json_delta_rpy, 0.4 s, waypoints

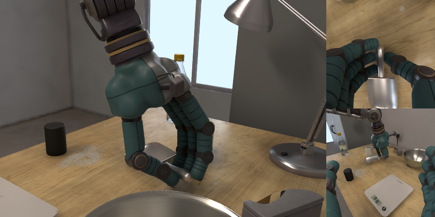R 670 -174 260, 65 76 -7, 76 -65 -3, 202, tips 0 -119 232, 37 116 235, 0 116 235, -37 116 235. L 1005 179 50, 35 17 -92, -37 -88 -30, 16, tips 0 21 231, 37 -16 233, 0 -23 235, -37 -17 233. Camera 1271 -297 340, -52 80 -29, 83 55 3

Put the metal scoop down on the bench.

{"right": {"position": {"x": -0.6, "y": 0.0, "z": 0.4}, "rotation": {"roll": 0.0, "pitch": -0.1, "yaw": 0.1}}, "left": {"position": {"x": -0.1, "y": 2.6, "z": -13.2}, "rotation": {"roll": 0.9, "pitch": -0.2, "yaw": 0.4}, "grip": 0.01, "thumb": {"thumb_x": 0.0, "thumb_y": -23.1, "thumb_z": -9.9}, "index": {"index_x": 0.0, "index_y": 8.1, "index_z": -3.9}, "middle": {"middle_x": 0.0, "middle_y": 20.6, "middle_z": -7.9}, "ring": {"ring_x": 0.0, "ring_y": 12.2, "ring_z": -5.2}}}
